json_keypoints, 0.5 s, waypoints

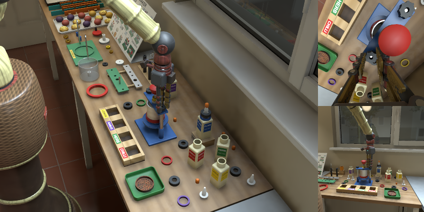R 679 -125 1037, 0 0 -100, 59 81 0, 26. Base. Camera 516 -1274 2001, 10 76 -64, 99 -12 1
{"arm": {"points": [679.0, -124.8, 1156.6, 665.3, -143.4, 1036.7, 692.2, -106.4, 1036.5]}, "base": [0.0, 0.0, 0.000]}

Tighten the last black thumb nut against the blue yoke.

{"arm": {"points": [680.0, -124.7, 1156.7, 658.3, -125.0, 1036.8, 700.6, -123.9, 1036.6]}, "base": [0.2, 0.1, 0.000]}
